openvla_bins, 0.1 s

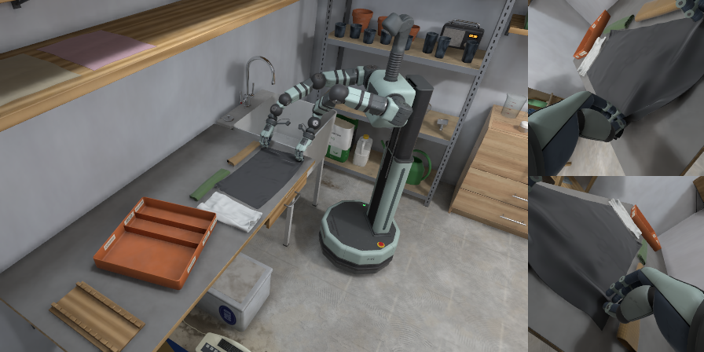R 18 -173 2074, -4 80 60, -55 48 -68, 8, tips 11 28 103, 19 49 106, 3 49 106, -11 48 102. L 191 -99 1988, -1 78 62, 62 -48 62, 0, tips 14 -39 101, 18 -49 106, 4 -46 104, -10 -42 102. Base. Camera 2039, 3 -78 -62

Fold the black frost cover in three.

128 128 128 129 127 127 49 128 126 129 128 128 128 128 129 128 128 129 128 128 128 128 128 128 128 0 128 128 128 128 128 128 128 128 128 128 128 128 128 128 128
